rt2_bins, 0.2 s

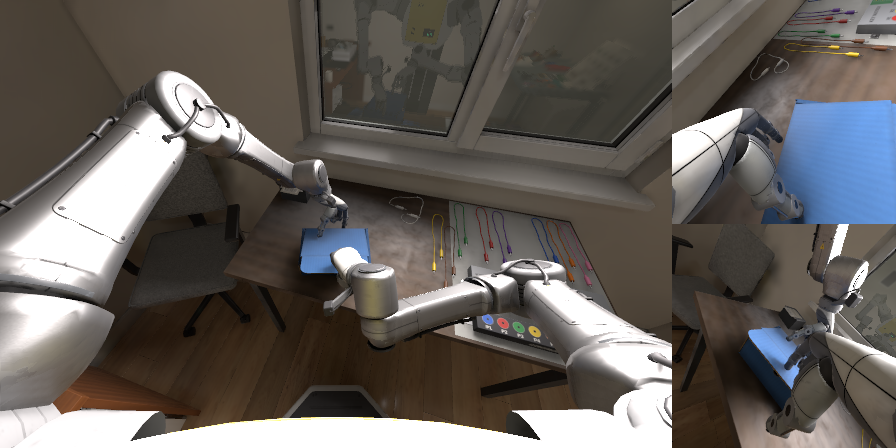R 441 -15 134, 14 0 -99, 93 34 13, 50, tips 11 5 134, 16 96 135, 6 47 80, -11 43 71. L 642 9 93, -33 14 -93, -63 71 33, 62, tips 10 3 133, 16 -104 136, 7 -47 80, -11 -44 71. Base. Head 0 49. Camera 135 0 706, 66 0 -75, 0 -100 0

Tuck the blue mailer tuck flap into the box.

0 124 129 108 128 132 128 133 128 128 128 128 129 129 128 128 128 128 128 128 126 128 124 128 106 128 102 128 128 128 128 128 128 128 128 128 128 128 128 128 128 128 128 128
